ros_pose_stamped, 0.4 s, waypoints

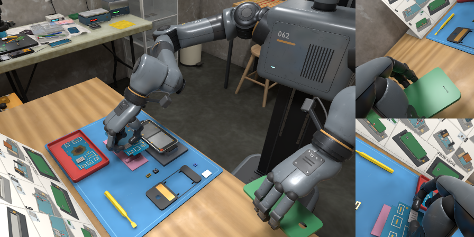R 640 -241 851, -4 1 -100, 96 -28 -4, 7, tips 17 29 108, 25 61 109, 6 44 64, -14 43 57. L 570 164 911, -1 1 -100, -94 34 1, 68, tips 17 -6 124, 28 -90 125, 6 -90 125, -16 -90 121. Camera 933 226 1355, -58 -54 -61, -67 74 -1
right_pose: {position: {x: 0.6402, y: -0.2407, z: 0.8509}, orientation: {x: -0.799, y: -0.602, z: 0.014, w: 0.016}}
right_gripper: {position: 0.0070}
right_thumb: {thumb_x: 0.0167, thumb_y: 0.0291, thumb_z: 0.1080}
right_index: {index_x: 0.0252, index_y: 0.0609, index_z: 0.1088}
right_middle: {middle_x: 0.0056, middle_y: 0.0444, middle_z: 0.0640}
right_ring: {ring_x: -0.0135, ring_y: 0.0425, ring_z: 0.0566}
left_pose: {position: {x: 0.5702, y: 0.1643, z: 0.9107}, orientation: {x: 0.574, y: -0.819, z: -0.005, w: 0.001}}
left_gripper: {position: 0.0675}
left_thumb: {thumb_x: 0.0171, thumb_y: -0.0061, thumb_z: 0.1236}
left_index: {index_x: 0.0275, index_y: -0.0900, index_z: 0.1251}
left_middle: {middle_x: 0.0056, middle_y: -0.0902, middle_z: 0.1247}
left_ring: {ring_x: -0.0165, ring_y: -0.0903, ring_z: 0.1210}

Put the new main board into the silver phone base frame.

right_pose: {position: {x: 0.5752, y: -0.2153, z: 0.8589}, orientation: {x: -0.798, y: -0.602, z: 0.015, w: 0.017}}
right_gripper: {position: 0.0000}
right_thumb: {thumb_x: 0.0198, thumb_y: 0.0450, thumb_z: 0.1005}
right_index: {index_x: 0.0242, index_y: 0.0469, index_z: 0.1006}
right_middle: {middle_x: 0.0056, middle_y: 0.0448, middle_z: 0.0637}
right_ring: {ring_x: -0.0134, ring_y: 0.0425, ring_z: 0.0565}
left_pose: {position: {x: 0.5698, y: 0.1642, z: 0.9111}, orientation: {x: 0.574, y: -0.819, z: -0.004, w: 0.001}}
left_gripper: {position: 0.0520}
left_thumb: {thumb_x: 0.0174, thumb_y: -0.0192, thumb_z: 0.1233}
left_index: {index_x: 0.0295, index_y: -0.0830, index_z: 0.1250}
left_middle: {middle_x: 0.0046, middle_y: -0.0852, middle_z: 0.1247}
left_ring: {ring_x: -0.0185, ring_y: -0.0886, ring_z: 0.1211}
